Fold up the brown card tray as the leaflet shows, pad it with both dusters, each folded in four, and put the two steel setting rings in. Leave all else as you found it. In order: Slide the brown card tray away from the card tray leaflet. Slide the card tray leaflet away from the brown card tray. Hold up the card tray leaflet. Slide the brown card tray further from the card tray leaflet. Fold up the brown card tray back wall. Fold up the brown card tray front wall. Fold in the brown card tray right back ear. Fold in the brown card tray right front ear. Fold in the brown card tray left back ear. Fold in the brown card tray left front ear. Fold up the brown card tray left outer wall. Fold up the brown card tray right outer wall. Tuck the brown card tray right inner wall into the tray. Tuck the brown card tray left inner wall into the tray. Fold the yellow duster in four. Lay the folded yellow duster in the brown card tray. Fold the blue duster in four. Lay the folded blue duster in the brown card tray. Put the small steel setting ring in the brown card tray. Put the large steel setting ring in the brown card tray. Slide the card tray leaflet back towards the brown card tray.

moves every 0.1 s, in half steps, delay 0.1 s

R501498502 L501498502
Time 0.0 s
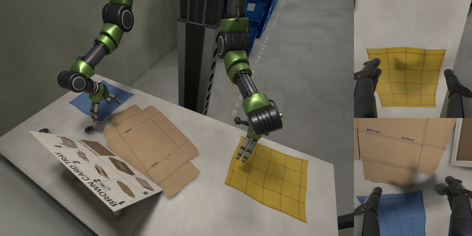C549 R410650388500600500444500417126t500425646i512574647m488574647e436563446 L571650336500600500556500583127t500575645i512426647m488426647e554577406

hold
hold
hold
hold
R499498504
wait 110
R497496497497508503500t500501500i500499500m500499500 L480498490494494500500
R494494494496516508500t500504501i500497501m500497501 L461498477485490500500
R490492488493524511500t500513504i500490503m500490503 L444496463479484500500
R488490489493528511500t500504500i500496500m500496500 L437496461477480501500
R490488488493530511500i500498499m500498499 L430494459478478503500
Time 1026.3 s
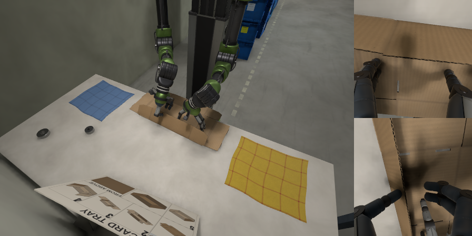C549 R481664397504600507553492584040t500471629i512528630m488528630e481616493 L515671383500600499414501552127t500575645i512426646m488426647e566621453

hold
hold
hold
R503504503500500500500t500503500
R504506505 Li500504502m500510503
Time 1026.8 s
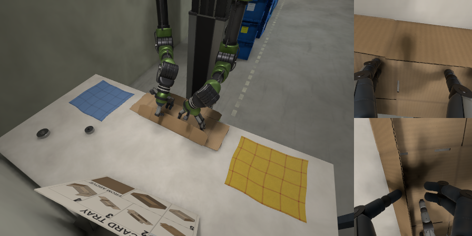C549 R482664397504600506553493584040t500471629i512528630m488528630e481617494 L515671383500600499414501552127t500575645i512427647m488426647e566621453

R504510507498500501500t500502500
R504512507
R506512506
R506512506501500502500
R504512507 Li500503501
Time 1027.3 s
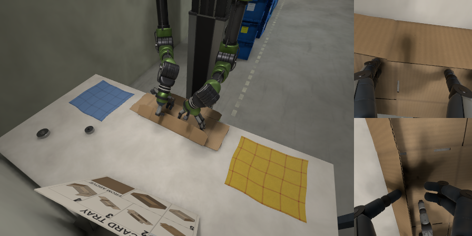C549 R482665398503600504554495584041t500470629i512528630m488528630e481617496 L515671383500600499414501552127t500575645i512426647m488426647e566621453

Lt500493503
R504510505
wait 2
R499502498503500497500
R493494492507500496500 Lt500493503
R488488483509500495500t500504499
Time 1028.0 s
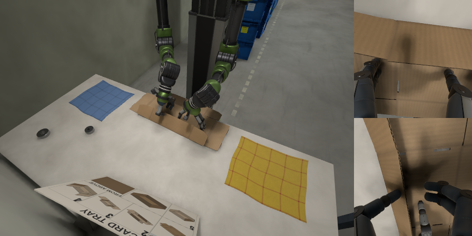C549 R483665398503600504554495584041t500470629i512528630m488528630e481617495 L515671383500600499414501552127t500575645i512426647m488426646e566621453

R483482474510500493500
R477482467510500493500
R475482466510500493500t500502500
R474488464511500494500 Li500502501
R477490467511500494500t500500501
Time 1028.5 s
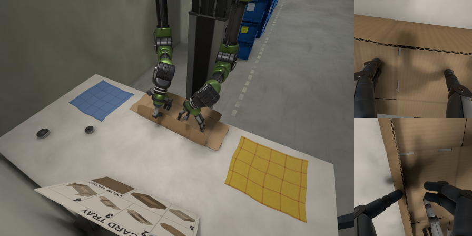C549 R479661392508599512553486584038t500473629i512528630m488528630e480613485 L516671383500600499414501552127t500575646i512427647m488426647e566621453

R482482476t500499501
R489472487 Lm500509504
R496464495t500499500
R497462499t500499500
R497468499 Lm500509503
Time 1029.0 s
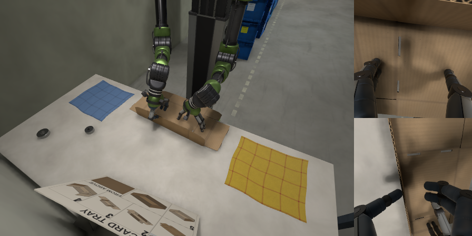C549 R476656389510598516553482583039t500472630i512528630m488528630e479611480 L515671383500600499414501552127t500575646i512426647m488426647e566621453

R498474501t500499500
R502480506494500502500
R505486517489500506500
R512488530486500509500 Lt500494503
R518490543487500511500
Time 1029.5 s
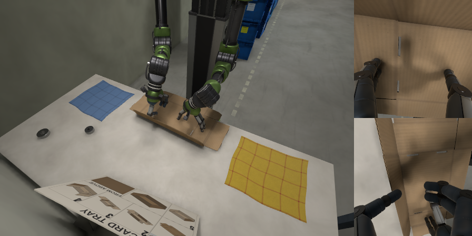C549 R476651390508599511553486584040t500471630i512528630m488528630e479613484 L515671383500600499414500552127t500575646i512426647m488426647e566621453

R525490553487500511500
R528492561487500511500 Lt500494502
R532494568487500511500
R535494571487500511500
R537496572486500509500
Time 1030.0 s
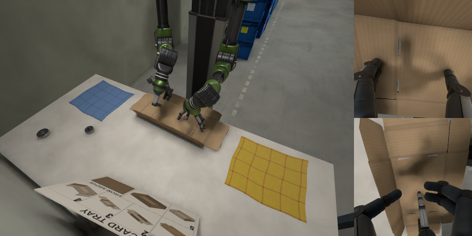C549 R480649401501600501554498584041t500470630i512528630m488528630e481618497 L515671383500600499414500552127t500575646i512426647m488426647e566621452

R537496570486500509500 Lt500494502i500501500
R535498564486500509500 Lm500509502
R535500558486500509500
R535504552488500508500
R534510548488500508500 Lm500509503
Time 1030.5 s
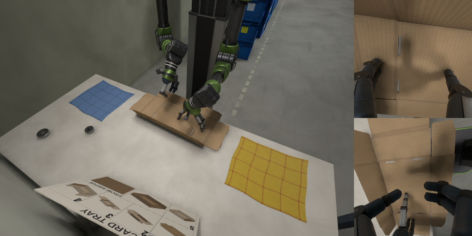C549 R489648417493599489553513583041t500470630i512528630m488528630e479621518 L515671383500600499415500552127t500575645i512426646m488426646e566621452

R533518546488500510500
R533526546487498511500 L503520503502500499500
R534534548486498509500 Lm500509504
R534538548488500508500
R533542544488500508500 Li500502501
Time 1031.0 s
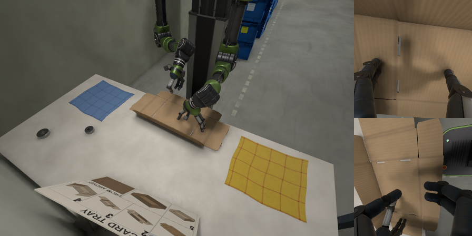C549 R495652426486597480552524582041t500470630i512528630m488528630e475621528 L515671383500600499415500552127t500575645i512426646m488426646e566621453

R532546540488500508500
R528546535486500509500
R524546530485500507500
R518544524488500508500
R511542515488500508500
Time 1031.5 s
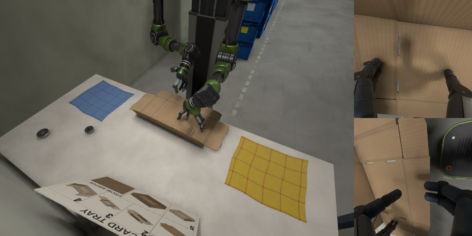C549 R502663436480593468550537578041t500470630i512528630m488528630e468619534 L515671383500600499415500552127t500575645i512426646m488426647e566621452

R507538508 Lt500495502
R503534503
R500532500498500501500
R499530498 Li500502501
R499528498
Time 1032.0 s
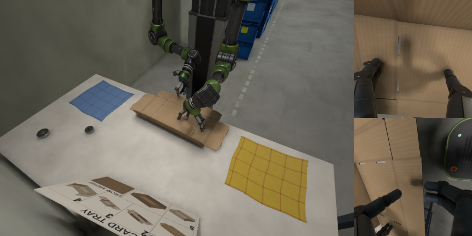C549 R503670437477590464549543576041t500470630i512528630m488528630e467619534 L515671383500600499415500552127t500575645i512426646m488426647e566621452

R499528498
R499528498
R499526496498498501500
R499518498
R499510498
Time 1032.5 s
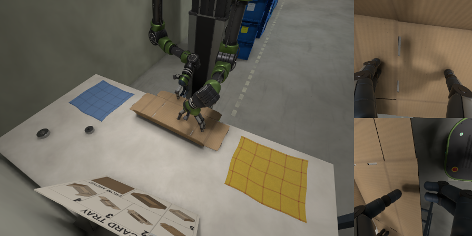C549 R503676437477590463548544576041t500470630i512528630m488528630e467619534 L515671383500600499415500552127t500575645i512426646m488426647e566621452

hold
hold
hold
R498500494
R494500489 Li500502501
R490500482 Lt500496502
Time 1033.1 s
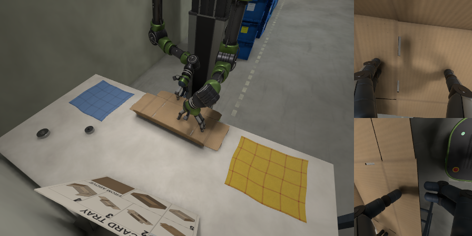C549 R502677436477590463548544576041t500470630i512528630m488528630e467619534 L515671383500600499415500552127t500575645i512426646m488426647e566621452

R488500481
R487500479
R485500480 Li500501501
R488500481 Lt500495502
R488498483
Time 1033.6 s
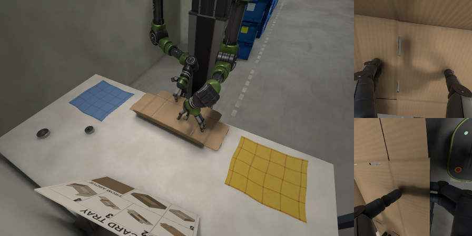C549 R499677432477590463548544576041t500470630i512528630m488528630e469620533 L516671383500600499415501552127t500575646i512426647m488426647e566621452

R492494488
R495490491502502499500
R501486496504500499500
R503484497505500496500
R503482497507500496500
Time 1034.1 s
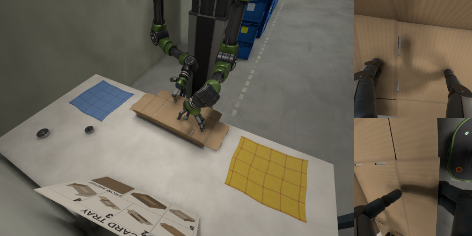C549 R498675431478591464548542577041t500470630i512529631m488529631e470620533 L515671383500600499415501552127t500575646i512426647m488426647e566621452

R503480495509500495500
R504476492510500493500
R503474491510500493500
R502470487512500492500
R501470483512500492500
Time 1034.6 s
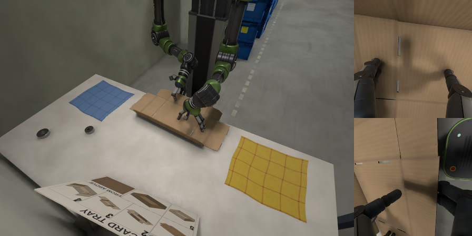C549 R499671430481594470550535579043t500470630i512530632m488530632e471620533 L515671383500600499415500552127t500575646i512426647m488426647e566621452

R500468481512502492500m500497499
R498470480512502492500i500496498 Lt500496502
R497472476514502491500m500496498 Li500502500
R494474475514500491500m500495498
R492476473515500489500i500495498
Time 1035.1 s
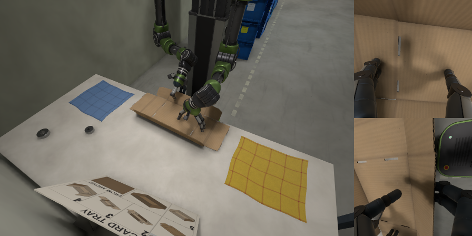C549 R498666426487597480552524582043t500470630i512531631m488531632e475621528 L516671383500600499415500552127t500575646i512426646m488426647e566621452

R489480472515500489500i500495498m500495498
R487482471517500488500i500494498 Lt500496501
R485486471517500488500m500495497
R482488470517500488500m500495497 Lm500509503
R482492470517502488500i500495498
